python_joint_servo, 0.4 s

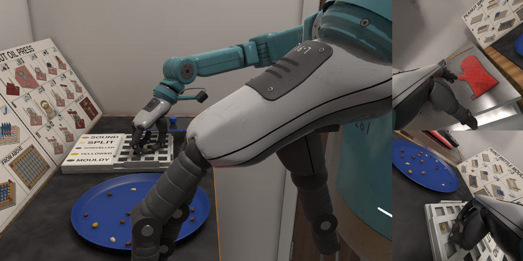R joints 13 76 -15 110 79 -46 -9, 463 -378 31, 4 3 -100, 87 49 5, 3, tips 18 34 106, 18 60 108, 7 44 68. L joints 78 56 -41 132 66 -106 60, 446 244 237, 0 0 -100, -100 0 0, 96, tips 15 12 123, 21 -106 124, 4 -106 125. Torso joints 280. Base. Camera 517 422 391, -20 -92 -35, -98 21 0
right.servo_j([0.219, 1.332, -0.254, 1.927, 1.384, -0.799, -0.153])
right.gripper.move(0.003)
right.move_thumb(0.018, 0.034, 0.106)
right.move_index(0.018, 0.060, 0.108)
right.move_middle(0.007, 0.044, 0.068)
left.servo_j([1.359, 0.974, -0.717, 2.308, 1.153, -1.851, 1.043])
left.gripper.move(0.096)
left.move_thumb(0.015, 0.012, 0.123)
left.move_index(0.021, -0.106, 0.124)
left.move_middle(0.004, -0.106, 0.125)
torso.move(0.280)
base.move(0.000, 0.000, 0.000)

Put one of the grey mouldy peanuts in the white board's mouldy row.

right.servo_j([0.256, 1.336, -0.250, 1.942, 1.393, -0.838, -0.137])
right.move_index(0.018, 0.061, 0.108)
right.move_middle(0.006, 0.044, 0.074)
